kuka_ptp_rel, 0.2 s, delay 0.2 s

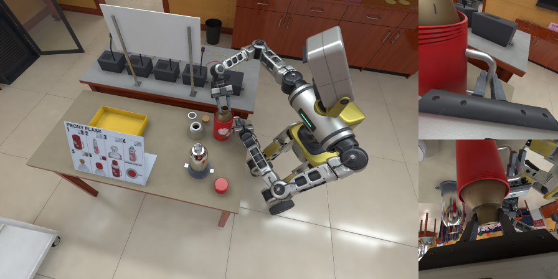R joints 76 87 -78 108 134 -72 105, 368 -279 248, 3 74 -67, -100 4 0, 41. L joints 51 1 -93 88 -101 18 -30, 269 -274 110, -14 -93 -34, -99 15 0, 12. Torso joints 366. Base. Camera 702 365 1089, -19 -50 -85, -94 33 2

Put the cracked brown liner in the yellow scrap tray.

R: PTP_REL {A1 3.97, A2 -1.54, A3 4.72, A4 -1.63, A5 1.23, A6 -5.87, A7 6.06}
R: GRIP(1.3)
L: GRIP(0.0)
